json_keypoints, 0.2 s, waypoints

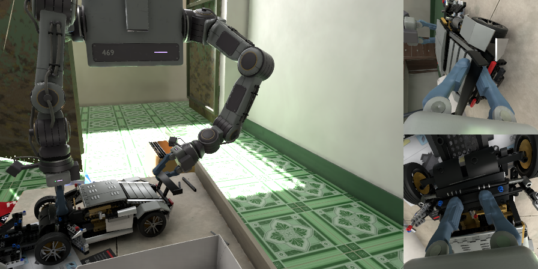R 375 -230 309, 0 -2 -100, -99 -15 0, 24. L 280 15 312, 14 -90 -42, -6 42 -91, 3. Base. Camera 1079 -126 677, -91 31 -29, 32 95 1
{"right": {"points": [374.7, -228.0, 428.7, 396.7, -226.6, 308.8, 353.6, -233.3, 308.7]}, "left": {"points": [263.2, 122.8, 362.8, 279.5, 20.2, 301.7, 281.0, 10.6, 322.6]}, "base": [0.0, 0.0, 0.000]}

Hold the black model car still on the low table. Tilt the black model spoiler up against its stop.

{"right": {"points": [374.1, -227.7, 424.8, 396.5, -226.4, 304.9, 353.5, -233.1, 304.7]}, "left": {"points": [264.0, 118.4, 372.2, 279.7, 20.9, 303.4, 281.1, 10.9, 320.8]}, "base": [-0.2, -0.1, 0.000]}
